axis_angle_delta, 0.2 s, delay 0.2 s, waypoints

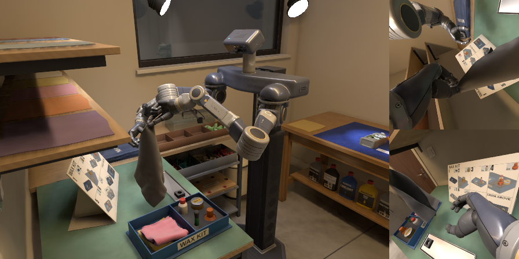R 513 -251 1025, -7 85 -52, 100 8 0, 40, tips 15 19 124, 24 74 125, 6 74 125, -10 40 66, -22 39 59. L 544 -30 1200, 90 -3 -43, 9 99 11, 0, tips 16 -40 126, 24 -52 126, 7 -49 127, -10 -43 56, -22 -41 51. Base. Camera 955 988 1576, -49 -80 -35, -85 53 -3

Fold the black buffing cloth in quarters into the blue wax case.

right position: 0.2 -0.8 -0.5; rotation: 0.97 0.09 -0.24 3.8; gripper: 4.0; thumb: 0.0 0.1 0.0; index: 0.0 0.0 0.0; middle: 0.0 0.1 0.0; ring: 0.0 0.0 0.0; little: 0.0 0.0 0.0
left position: 0.9 -0.3 -0.1; rotation: -0.18 -0.43 0.88 13.7; thumb: 0.1 -1.9 -0.7; index: -0.2 0.9 -0.3; middle: -0.2 1.0 -0.5; ring: 0.0 0.0 0.0; little: 0.0 0.0 0.0
base: 0.0 0.0 0.0
